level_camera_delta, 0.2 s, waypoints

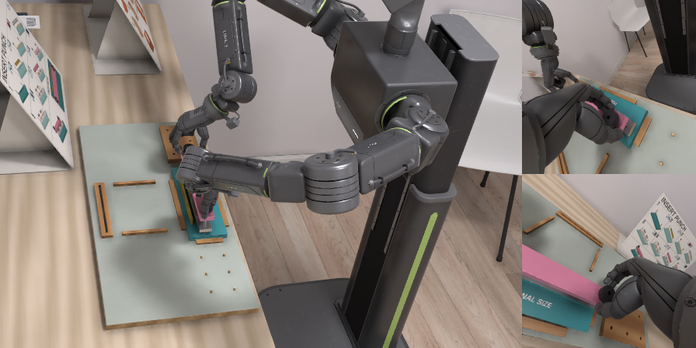R -20 1107 1452, 1 100 1, -100 1 -5, 34, tips 13 15 104, 20 62 105, 5 62 105, -8 34 53, -18 33 47. L 34 1108 1254, 0 100 -2, -19 -2 -98, 34, tips 13 -16 105, 20 -62 105, 5 -63 105, -9 -34 52, -19 -34 47. Base. Camera 1208, 8 62 78, 99 -14 0

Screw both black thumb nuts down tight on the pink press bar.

R500500502499430501499t500501500i500500500m500500500r500500501l500500501 L498499501501430501499t500500500i500500500m500500500r500500500l500500501
